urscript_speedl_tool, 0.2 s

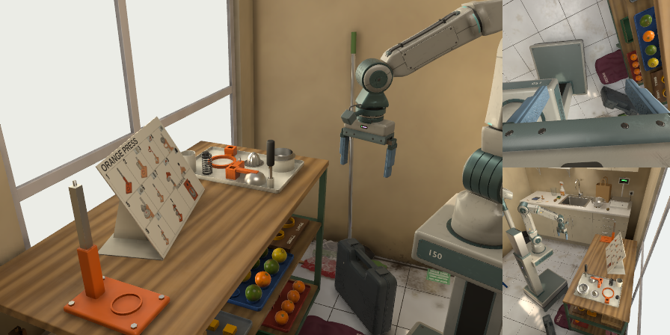R 277 446 1023, 0 100 0, -74 0 68, 110. Base. Camera 702, -1 40 92, 100 1 0

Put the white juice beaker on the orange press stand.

speedl(in_tool([-0.005, 0.003, -0.001, 0.00, 0.00, 0.00]), a=5)
rq_move(0)
set_base([0.075, -0.002, -0.26])
